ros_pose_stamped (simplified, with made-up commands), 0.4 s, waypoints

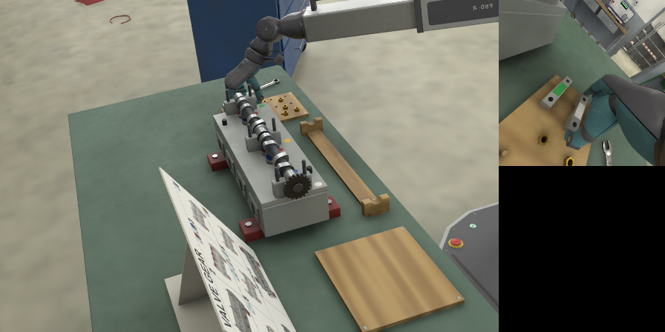R 795 -361 8, 0 0 -100, 100 6 0, 49, tips 15 1 122, 15 95 121, 6 36 87, -9 32 79, -18 32 71. Base. Camera 1156 1193 850, -19 -82 -55, -95 29 -12
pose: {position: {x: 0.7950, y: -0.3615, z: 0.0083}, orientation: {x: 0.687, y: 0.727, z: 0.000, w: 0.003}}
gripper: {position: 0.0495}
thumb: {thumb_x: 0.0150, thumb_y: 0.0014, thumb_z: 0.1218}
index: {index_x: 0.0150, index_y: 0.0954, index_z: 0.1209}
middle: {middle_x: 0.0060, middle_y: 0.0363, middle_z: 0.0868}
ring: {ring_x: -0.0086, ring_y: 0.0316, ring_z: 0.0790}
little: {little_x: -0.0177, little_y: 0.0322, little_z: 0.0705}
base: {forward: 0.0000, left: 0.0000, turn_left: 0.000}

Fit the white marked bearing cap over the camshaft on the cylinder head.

pose: {position: {x: 0.7946, y: -0.3617, z: 0.0150}, orientation: {x: 0.687, y: 0.727, z: 0.000, w: 0.002}}
gripper: {position: 0.0310}
thumb: {thumb_x: 0.0160, thumb_y: 0.0212, thumb_z: 0.1218}
index: {index_x: 0.0160, index_y: 0.0772, index_z: 0.1229}
middle: {middle_x: 0.0064, middle_y: 0.0330, middle_z: 0.0803}
ring: {ring_x: -0.0086, ring_y: 0.0299, ring_z: 0.0729}
little: {little_x: -0.0155, little_y: 0.0306, little_z: 0.0643}
